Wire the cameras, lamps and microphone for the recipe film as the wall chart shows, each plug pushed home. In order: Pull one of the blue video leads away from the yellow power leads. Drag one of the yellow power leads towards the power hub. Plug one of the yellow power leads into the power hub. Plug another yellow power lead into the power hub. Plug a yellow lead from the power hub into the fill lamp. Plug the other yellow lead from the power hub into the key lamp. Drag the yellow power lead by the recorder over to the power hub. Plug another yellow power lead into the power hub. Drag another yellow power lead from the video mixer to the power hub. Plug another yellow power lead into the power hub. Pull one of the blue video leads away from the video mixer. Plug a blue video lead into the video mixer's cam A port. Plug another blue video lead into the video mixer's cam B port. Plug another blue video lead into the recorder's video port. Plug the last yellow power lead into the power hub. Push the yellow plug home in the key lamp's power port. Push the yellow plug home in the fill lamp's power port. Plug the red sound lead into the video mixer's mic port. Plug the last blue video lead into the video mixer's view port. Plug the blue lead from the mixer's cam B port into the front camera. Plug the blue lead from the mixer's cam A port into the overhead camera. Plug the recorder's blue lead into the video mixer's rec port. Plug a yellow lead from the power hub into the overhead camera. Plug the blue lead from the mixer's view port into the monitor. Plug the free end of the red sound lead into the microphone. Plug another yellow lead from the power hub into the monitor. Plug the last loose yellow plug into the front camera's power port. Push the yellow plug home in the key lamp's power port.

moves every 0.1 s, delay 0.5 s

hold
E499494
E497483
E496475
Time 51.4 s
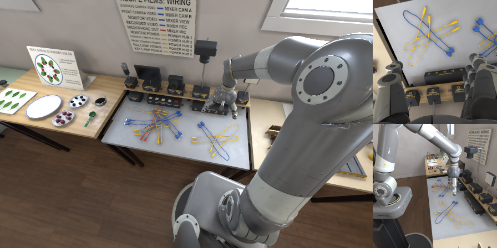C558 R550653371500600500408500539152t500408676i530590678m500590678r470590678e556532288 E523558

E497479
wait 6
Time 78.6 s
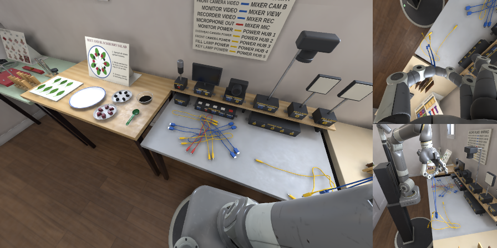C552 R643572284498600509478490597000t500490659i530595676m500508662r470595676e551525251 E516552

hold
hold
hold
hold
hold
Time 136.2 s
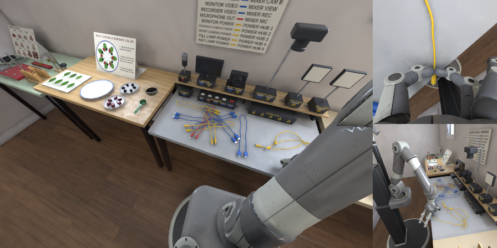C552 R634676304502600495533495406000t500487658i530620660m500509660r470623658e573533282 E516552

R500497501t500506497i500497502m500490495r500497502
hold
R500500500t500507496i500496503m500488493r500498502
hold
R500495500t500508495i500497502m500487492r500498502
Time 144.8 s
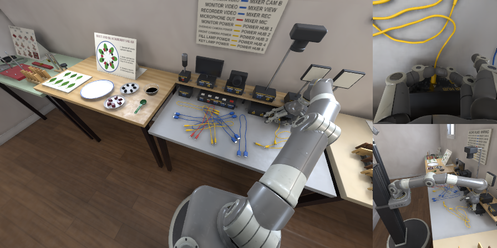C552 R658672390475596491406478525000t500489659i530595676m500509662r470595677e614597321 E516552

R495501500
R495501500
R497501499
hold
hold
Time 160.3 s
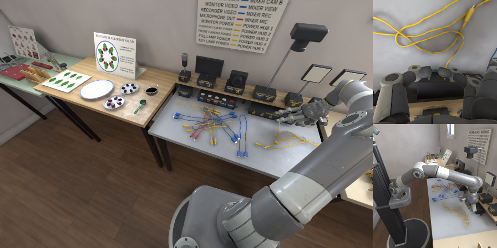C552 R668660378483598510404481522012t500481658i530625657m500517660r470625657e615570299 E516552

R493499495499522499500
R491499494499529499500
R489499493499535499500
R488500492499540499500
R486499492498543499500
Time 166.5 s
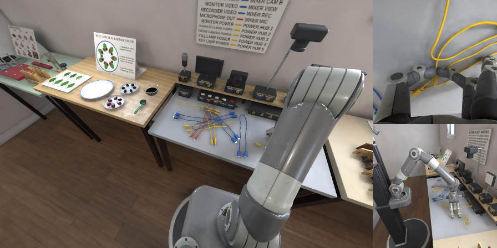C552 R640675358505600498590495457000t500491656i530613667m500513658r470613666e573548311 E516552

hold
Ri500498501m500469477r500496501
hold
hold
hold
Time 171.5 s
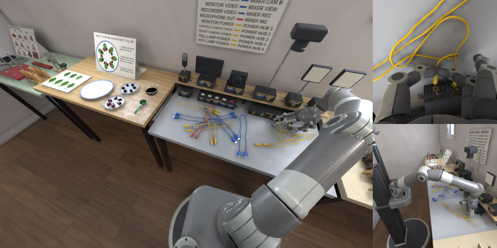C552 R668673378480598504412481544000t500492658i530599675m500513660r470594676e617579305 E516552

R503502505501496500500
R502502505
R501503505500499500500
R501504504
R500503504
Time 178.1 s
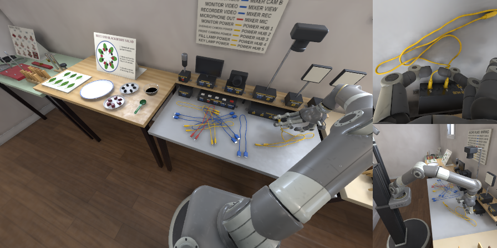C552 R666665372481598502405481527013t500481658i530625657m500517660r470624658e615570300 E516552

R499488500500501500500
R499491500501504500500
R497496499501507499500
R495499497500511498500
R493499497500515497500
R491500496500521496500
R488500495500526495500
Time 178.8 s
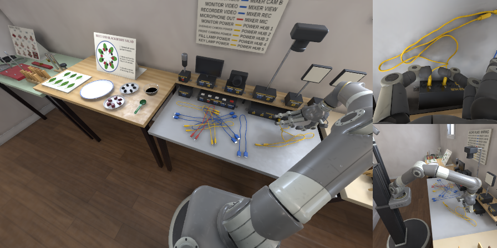C552 R666661372481598503406481528013t500481658i530625657m500517660r470624658e614568299 E516552

R486499495499531495500
R484499494498536495500
R483499494497539496500
R482499494496542498500
R481500494496544499500
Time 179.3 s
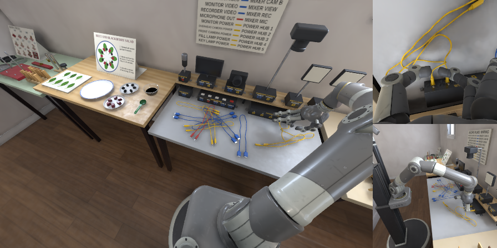C552 R663660370487599507415485551013t500481658i530625657m500517660r470624658e609561296 E516552

R481500493496545500500
R481499493496546502500
R481500493497548503500e486495504
R481500493498548502500
R480499492499548501500
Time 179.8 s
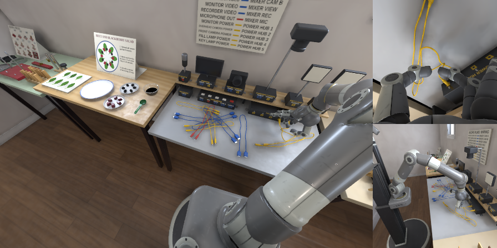C552 R655660367500600507469494595013t500481658i530625657m500517660r470624658e595549296 E516552

R480500492500548500500
R480500493500548500500
R480500492500548500500
R481500493499548500500
R481500493498547500500
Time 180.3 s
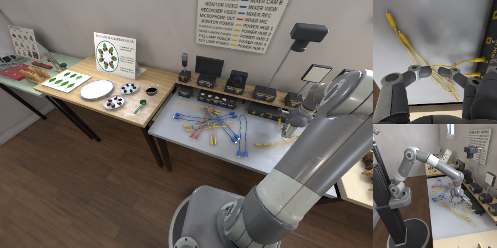C552 R644660363500600500556500583013t500481658i530625657m500517660r470624658e584545299 E516552

R481500493497546500500
R481500493495546501500
R481500494492547502500
R482501494491546504500
R483501494492544507500
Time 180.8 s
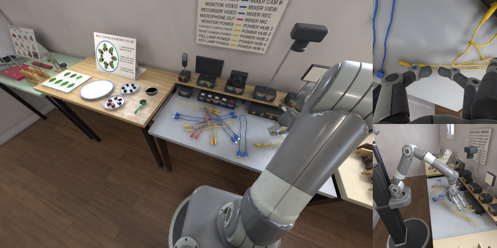C552 R633660359500600500600500503013t500481658i530625657m500517660r470624658e573540299 E516552

R485500493493542509500
R487500494493538510500
R489500495495533511500
R491501495497528512500
R493501494498523512500
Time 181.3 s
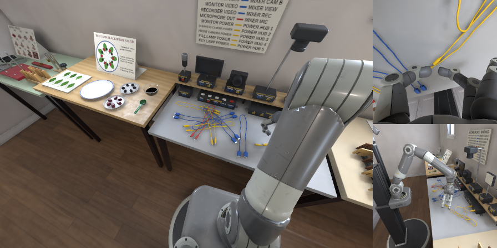C552 R622660355494599490564497423013t500481658i530625657m500517660r470624658e565541303 E516552

R494501496499517512500
R496500498500512510500
R498500498501508507500
R499500498501504504500
R499500499500502502500
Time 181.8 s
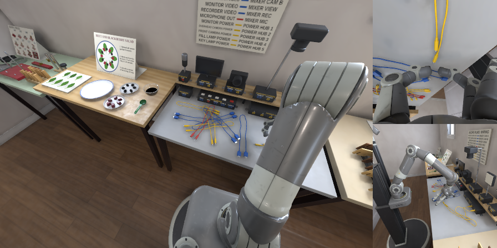C552 R614660352468595493500493400013t500481658i530625657m500517660r470624658e567544307 E516552

hold
hold
R500503500
R500506499
R499513499
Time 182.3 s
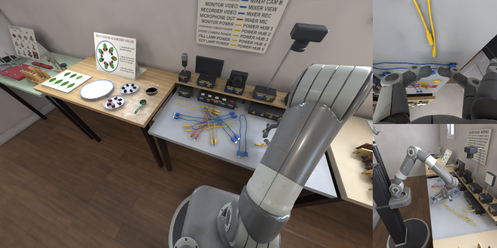C552 R612660350453588502479491403013t500481658i530625657m500517660r470624658e572546308 E516552

R498519499
R498523499
R498523499
R499523499
R500521500
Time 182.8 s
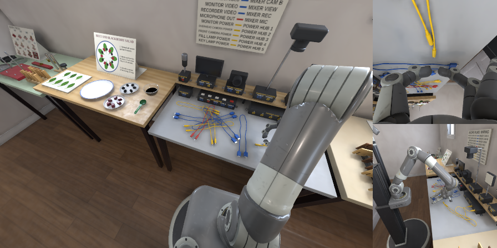C552 R612661350453588502479490403013t500481658i530625657m500517660r470624658e573546308 E516552

R500514500
R500507499
R500505498500500500500
Rt500503501m500496500
Rm500495500
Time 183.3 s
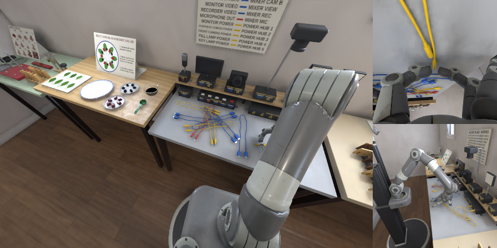C552 R611674350452588501479490403013t500481658i530625657m500517660r470624658e575551313 E516552

Rm500495500
Rt500502502m500499500
R500503499t500500501i500499501m500495497r500499500
R500500499i500497502m500494497r500498501
R500495498i500497503r500498502
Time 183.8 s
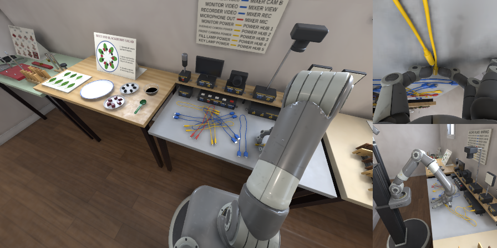C552 R611677350453588502479491403011t500483656i530625657m500517660r470624658e576553315 E516552

R500488499t500501500
R500483500t500504498i500495504m500495498r500502498
R500484500i500496504m500495498r500499500
R500489500t500505497i500496504m500494497r500497502
R500495500t500506497i500494504m500493497r500499501
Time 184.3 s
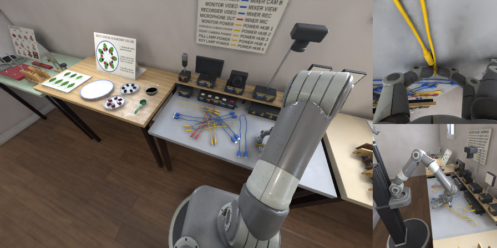C552 R611677350453588502479491403005t500485657i530624658m500513660r470621661e576552315 E516552

Ri500496503m500492496r500501499
Rt500507496m500491496r500501499
Rm500490495
Rt500508496i500503498m500489495r500496503
R499500498t500508495i500502498m500488494r500494504 B501500500
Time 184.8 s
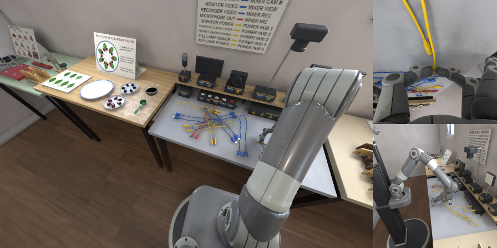C552 R611670350453588502479491403005t500484657i530619662m500512660r470615665e574549312 E516552

R499500496 B504500500
R498499494t500509495i500499500m500486493 B507500500
R498500492t500510494i500494504m500486492r500495503 B509500500
R497500489i500492505m500485492r500495503 B510500500
R497500488t500511493i500492505m500484491r500494503 B512500500
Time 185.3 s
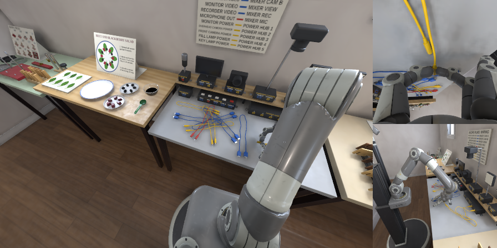C552 R611669350452588502479490403004t500484658i530611668m500512660r470614666e574549312 E516552

R496500487i500494503r500495503 B514500500
R496500487i500495503r500495503 B515500500
R496500486i500495503r500495503 B515500500
R496500486i500495502r500497502 B514500501
R496500487 B513500501
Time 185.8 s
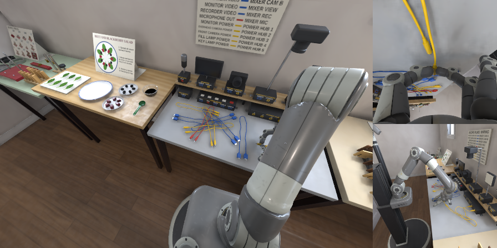C552 R610669346452588502478491403004t500485658i530608670m500512661r470606671e574547310 E516552

R496499489 B512500500
R497500490i500497501r500501499 B511500500
R498500492 B509500500
R499500494 B506500500
R499499496r500498500 B504500500
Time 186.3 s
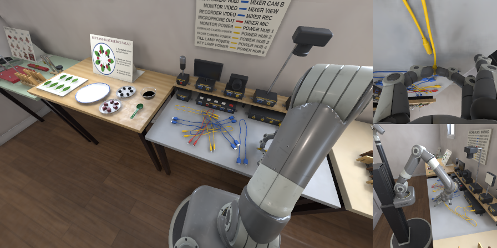C552 R607669338452588502479491403004t500485658i530598675m500512661r470599675e572544306 E516552

hold
R500500500r500496501
hold
hold
R500492500
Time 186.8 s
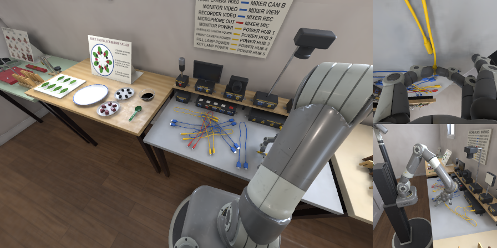C552 R606669333452588502479491403004t500485658i530595676m500512661r470599674e571542303 E516552

R500482500
R500470499
R500462500
R500462499500498500500t500513491m500483490r500499501
R501469498499496500500t500515490m500479488
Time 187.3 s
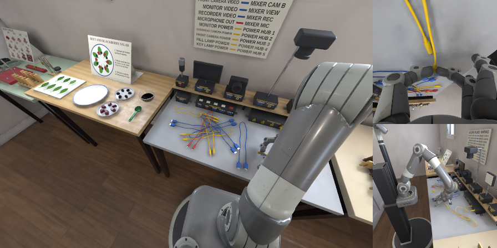C552 R606668333452588502479490403004t500485658i530595676m500512661r470595676e571542302 E516552

R502482499499494499500t500517488m500476485
R504494499500492498500t500518487m500473482
R506499499500488496500
R508500499500484493500t500514490i500497501m500477486r500498501
R510500500501480491500t500512492m500481489
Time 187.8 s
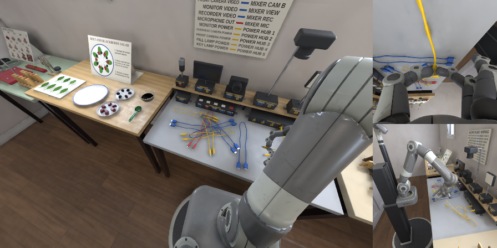C552 R606650332453588501481491402004t500485658i530595676m500512661r470595676e566535292 E516552

R512499500502476490500t500514490i500499501m500478486r500499500
R515499502503472490500t500516489i500501500m500475483
R517500502504469490500t500517487m500472480r500501499
R520500503506466491500t500519485m500469477
R522499503507463492500t500521484m500467474r500502500
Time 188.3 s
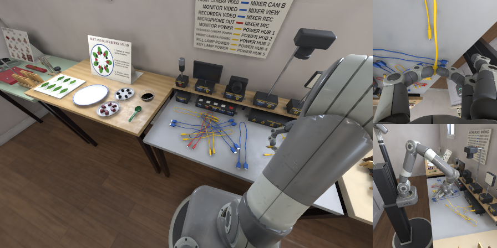C552 R610648332462592491502492400004t500486658i530593677m500513662r470594677e565535291 E516552

R524499503508461494500i500501499r500501500
R524500503509460495500
R525500503509460497500
R526499504507460499500
R527499505505460500500
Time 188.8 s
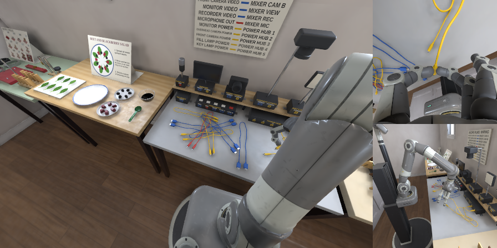C552 R620648333487598485557495418004t500486657i530593677m500513662r470593676e562533289 E516552

R527500506504460500500
R528500508502460500500
R529500509501459500500
R529501509500459500500
R528500508500460499500
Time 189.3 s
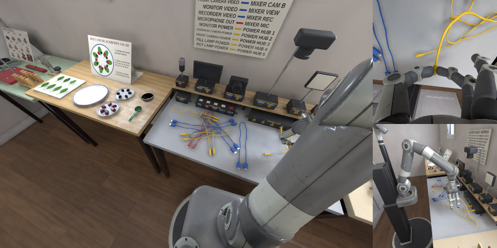C552 R634648335500600495598499482004t500486657i530594676m500513662r470594677e565532285 E516552

R528500510501460499500
R528500511501459499500
R529500512501459497500
R529499513501460495500
R529499513503460493500
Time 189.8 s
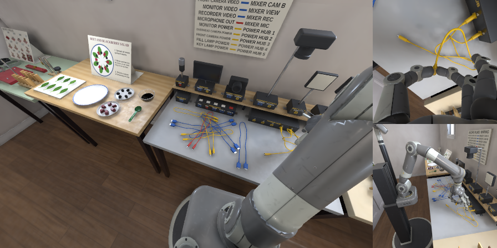C552 R650648340501600498582500558004t500486657i530594676m500513662r470594677e575536289 E516552

R530500513505459493500
R530500513507460493500
R529501513508462494500
R527500512509464495500
R526500512511466496500
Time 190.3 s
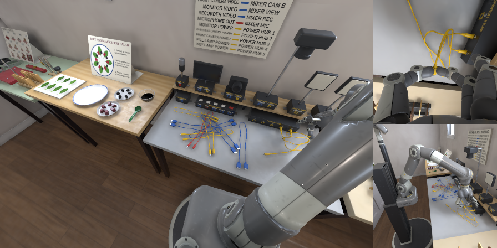C552 R666648347506600503516496599004t500486657i530594676m500513662r470594677e587542291 E516552

R525500511511470498500
R523500510511474499500
R519500510511478500500
R516500509511481501500
R512501508510485502500
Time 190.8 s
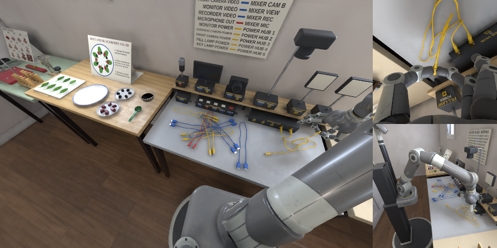C552 R682648354508597522444486582004t500486657i530594676m500513662r470594677e599547286 E516552

R510501506508489502500
R507500504507493501500
R504500503505496501500t500519485i500499501m500468476
R502500502503498501500t500517488i500496502m500472481r500496501
Rt500514490i500493503m500477485r500493503
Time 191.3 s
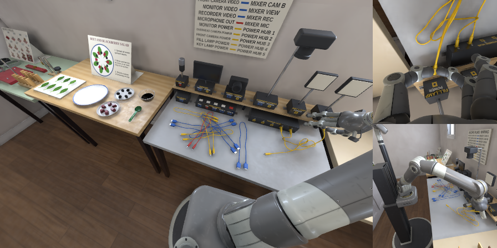C552 R693648360493591541415473545003t500486657i530594676m500513662r470594677e616559280 E516552

Rt500510493i500494502m500482489r500495502
Ri500499500r500499500
R500500500i500503499r500503499
hold
Ri500504499r500504499
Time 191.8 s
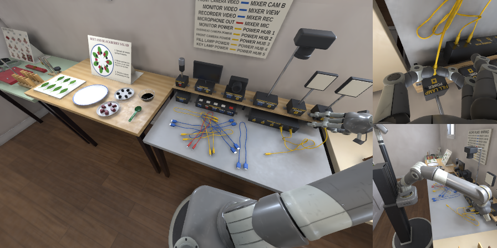C552 R696648362486586548412467533004t500486657i530593677m500513662r470592677e623567277 E516552

R501499502500499500500
R502498505
R504497508501498500500
R505496510501498499500
R505497511501498499500
R504498510
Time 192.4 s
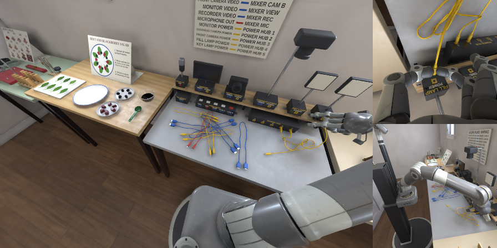C552 R696648362486586549412467533004t500486657i530593677m500513662r470593677e623567277 E516552

R503500507500499500500
R502502505
R500502505
R500501504
R501501504
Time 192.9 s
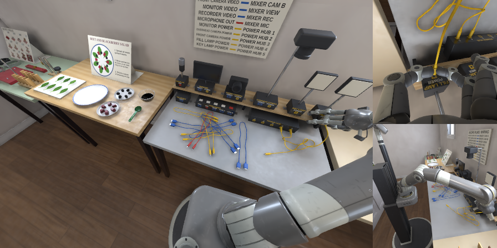C552 R698647368485586549410468530004t500486657i530594677m500513662r470594677e626572281 E516552

R502500504t500511492i500501499m500481488r500501499
R502500505t500513491m500478485
R501500506t500515489m500474482
R501500507t500517488m500471479
R501500508t500519487m500468477
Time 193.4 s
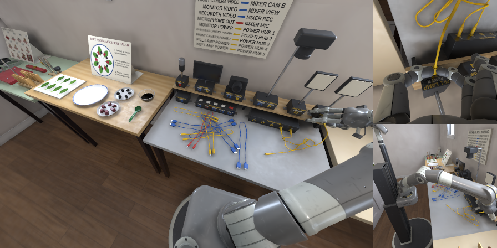C552 R699647370485586549410468529004t500486657i530594677m500513662r470594677e627575283 E516552

Rt500520485m500466473
Rt500519487m500465472
hold
hold
R500500504
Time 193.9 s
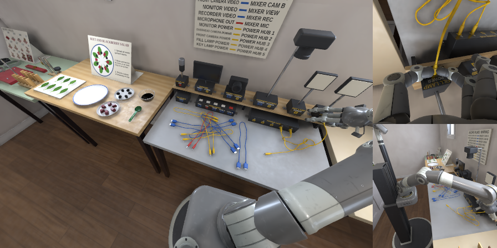C552 R699647372485586549410468529004t500486657i530594676m500513662r470594676e627576285 E516552

R500500501t500515491m500472480
Rt500505497m500489494
R500500501t500499500m500501500
Rt500498500m500502500
Rt500496500m500504500
Rt500495500m500505500
Rt500497500i500506498m500505500r500506497
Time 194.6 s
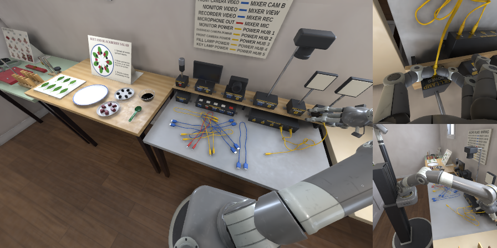C552 R699647371485586549410468529003t500486657i530595676m500513662r470594676e627576285 E516552

Ri500517491m500502499r500517491
Ri500520489m500500498r500520489
R497502497t500500501i500516490r500516491
R494504494i500513491m500499499r500516489
R495504492i500509493r500511492
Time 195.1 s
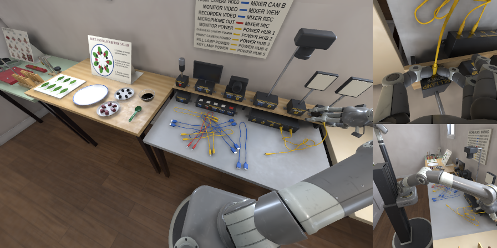C552 R699647371485586549410468529010t500483657i530595676m500516662r470594676e627576285 E516552

R495504494i500507494r500509492
R496503497i500504496r500504496
Ri500504496r500503497
hold
Ri500505496
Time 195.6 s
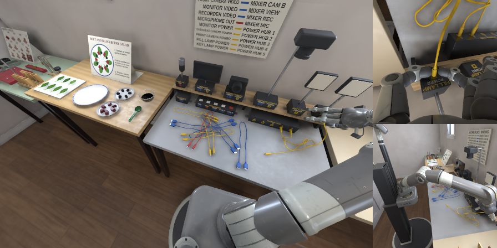C552 R698648370485586549410468529013t500481658i530616664m500517660r470614665e626574283 E516552

Ri500505496
R500501500r500505496
R500502500t500504500m500495500r500504497
Rt500505500i500501499
Ri500501499m500495500
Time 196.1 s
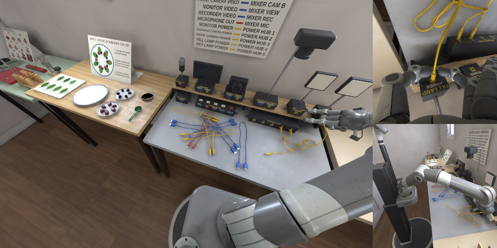C552 R697650368485586549410468529012t500481658i530621660m500517660r470621660e626572281 E516552

Rt500504500m500495500
Rt500499499m500499499
Rt500507495i500499500m500486492r500499500
Rt500515490i500496503m500474482r500496503
Rt500521486i500493506m500468475r500493506
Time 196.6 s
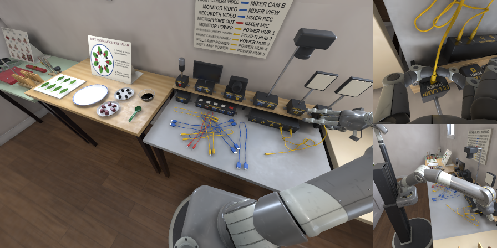C552 R697650368485586549410468529005t500484658i530623658m500513660r470624658e626572281 E516552

Ri500493505r500493505
Ri500495504m500470477r500495504
Ri500495503r500495503
Ri500494504r500494504
hold
